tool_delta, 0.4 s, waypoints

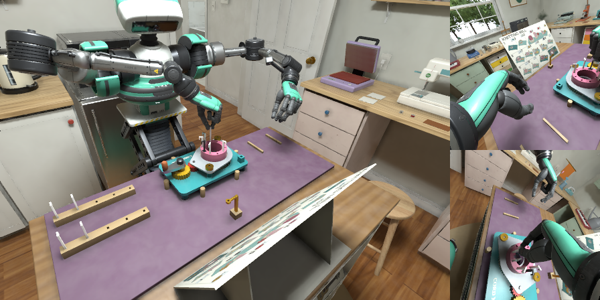R -33 391 703, 4 100 1, 97 -4 23, 0, tips 15 39 125, 16 53 126, 7 44 64, -10 43 57, -22 42 52. L 205 381 772, -37 88 -29, -21 23 95, 31, tips 15 -24 124, 23 -69 125, 6 -70 125, -10 -40 66, -22 -39 60. Base. Camera 558, 2 57 82, 100 -4 0

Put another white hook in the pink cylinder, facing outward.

R500499519t502508497i501491497m500500501r500500500l501499501 L500500500500500500501t500500500i500499500m500499500r500499500l500500500 B500500500
